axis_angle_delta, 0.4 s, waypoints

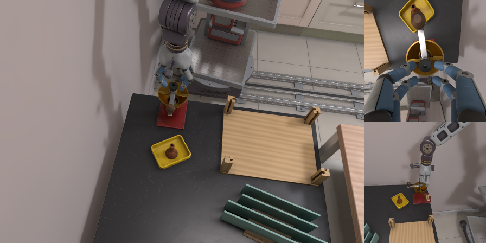R 811 -64 187, 0 0 -100, 8 -100 0, 35, tips 18 -25 147, 18 26 147, -18 23 146, -18 -23 146. Base. Camera 1398 95 929, -52 -11 -85, -29 96 6

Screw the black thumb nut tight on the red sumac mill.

position: 0.9 -1.4 0.0; rotation: 0.00 -0.01 1.00 55.6; gripper: 3.5; thumb: 0.0 0.0 0.0; index: 0.0 0.0 0.0; middle: 0.0 0.1 0.0; ring: 0.0 -0.2 0.1
